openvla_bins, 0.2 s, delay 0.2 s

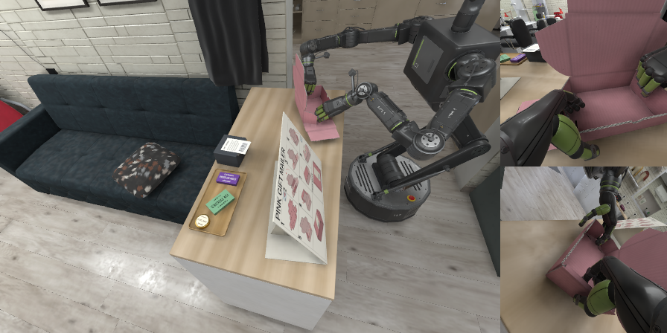R 312 -392 1239, -4 68 73, 10 73 -67, 3, tips 17 30 124, 21 49 122, 7 46 60, -11 43 56, -22 42 51. L 368 -266 1112, 4 14 99, 98 -22 -1, 78, tips 15 0 124, 21 -93 126, 4 -93 125, -14 -97 122, -27 -93 108. Base. Camera 761, -13 -64 -75

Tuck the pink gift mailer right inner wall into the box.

128 128 127 128 128 128 26 128 124 128 127 132 129 128 128 128 128 128 128 128 128 128 128 128 128 128 128 128 204 128 128 128 128 128 128 128 128 128 128 129 128 128 128 128 128 128 128
